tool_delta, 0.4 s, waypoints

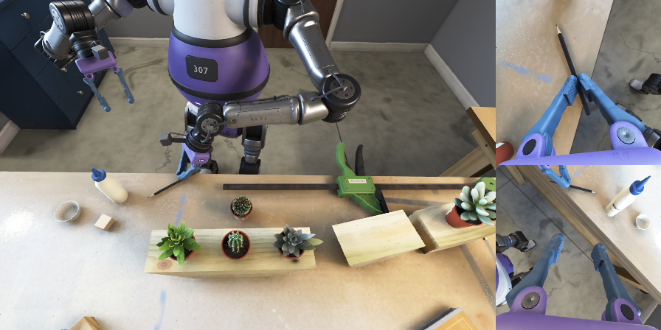R -355 449 510, 30 82 -49, -85 0 -53, 49. L -184 594 364, -47 84 -26, -47 1 88, 0. Camera 1516, 1 83 56, 100 -2 0

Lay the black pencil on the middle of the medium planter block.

R501500500 L495505501500499499501
